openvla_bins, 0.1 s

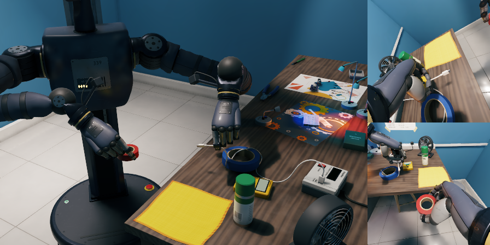R -162 81 1074, 48 56 67, 58 37 -73, 37, tips 14 11 124, 15 81 125, 7 45 62, -10 43 56, -22 42 50. L 102 72 1061, 5 89 46, 22 -45 86, 0, tips 18 -40 107, 19 -52 108, 7 -45 63, -10 -43 56, -22 -42 51. Camera 652, -2 -88 -47

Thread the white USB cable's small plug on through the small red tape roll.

128 128 128 128 128 128 56 128 128 128 128 128 128 128 128 128 128 128 128 128 128 128 120 130 127 127 117 124 0 128 128 128 128 128 128 128 128 128 128 128 128 128 128 128
